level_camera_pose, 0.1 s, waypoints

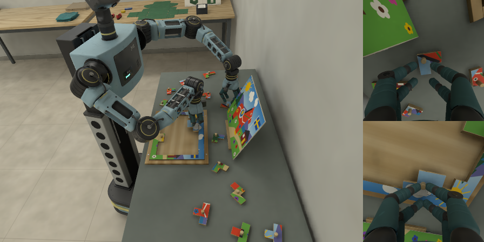R 10 810 892, 0 100 0, -21 0 98, 6, tips 18 -12 130, 19 11 131, -19 5 128, -19 -7 129. L 205 812 1066, 0 100 0, -88 0 47, 24, tips 19 20 131, 19 -20 131, -19 -20 131, -19 19 131. Base. Camera 855, -5 67 74, 100 8 0
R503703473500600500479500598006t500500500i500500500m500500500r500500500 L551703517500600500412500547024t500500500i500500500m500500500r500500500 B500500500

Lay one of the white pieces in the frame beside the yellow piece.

R502703472500600500479500598000t500510495i500483491m500490495r500511494 L551703516500600499411500546024i500499500m500501500
